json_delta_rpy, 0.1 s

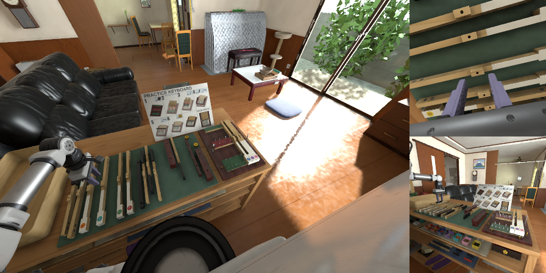R 699 322 90, 0 0 -100, -100 0 0, 38. Base. Camera 245 -29 670, 65 -25 -72, -37 -93 0

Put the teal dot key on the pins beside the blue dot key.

{"arm": {"position": {"x": -0.1, "y": 0.1, "z": -4.1}, "rotation": {"roll": 0.0, "pitch": 0.0, "yaw": 0.2}}}
